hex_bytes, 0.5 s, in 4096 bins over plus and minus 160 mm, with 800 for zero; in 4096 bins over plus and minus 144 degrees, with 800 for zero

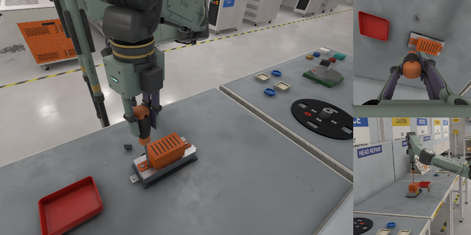R -60 268 275, 0 100 0, 66 0 75, 31. Base. Camera 499, 3 67 74, 100 -4 0

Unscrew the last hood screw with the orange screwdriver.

8F47F082C8028038E3FFF800800800
